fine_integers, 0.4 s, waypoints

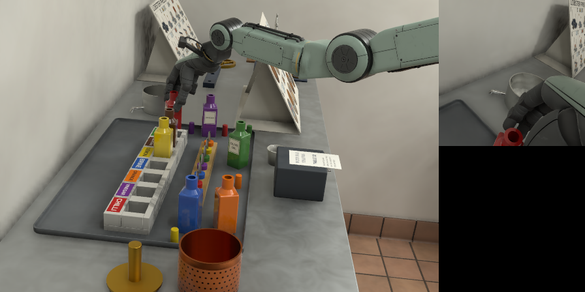R 803 -481 92, 31 14 -94, 40 -92 0, 45, tips 19 24 149, 31 88 150, 8 88 150, -14 48 80. Base. Camera 567 944 594, 7 -91 -40, -99 -10 6
80312,-48069,9228,-29619,-6133,-5190,4535,1928,2354,14862,3097,8838,14978,803,8761,14982,-1352,4830,7972,0,0,0

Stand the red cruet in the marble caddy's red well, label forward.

80312,-48069,8628,-29652,-6126,-5227,3321,1939,2679,14869,3097,8062,14978,802,7941,14982,-1353,4819,7911,-75,0,-1
